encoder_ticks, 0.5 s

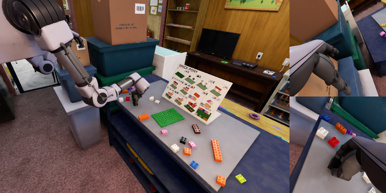R joints 13 9 79 40 -71 -58, 507 -257 32, 0 0 -100, 62 78 0, 25, tips 15 24 124, 22 65 125, 5 64 125, -11 40 63, -27 38 57. L joints 20 2 131 2 -114 1, 470 275 352, 0 0 -100, -100 0 0, 96, tips 15 12 123, 26 -105 124, 5 -106 125, -16 -106 122, -40 -102 103. Torso joints 700. Base. Camera -218 -749 642, 73 42 -53, 52 -85 5
2194,2155,2945,2502,1245,1386,25,15,24,124,22,65,125,5,64,125,-11,40,63,-27,38,57,2281,2065,3534,2066,750,2060,96,15,12,123,26,-105,124,5,-106,125,-16,-106,122,-40,-102,103,700,0,0,2048

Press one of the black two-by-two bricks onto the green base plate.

2191,2165,2963,2509,1234,1395,11,19,60,110,21,47,119,5,48,117,-11,41,58,-27,38,53,2281,2064,3534,2065,750,2060,96,15,12,123,26,-105,124,5,-106,125,-16,-106,122,-40,-102,103,700,0,0,2048
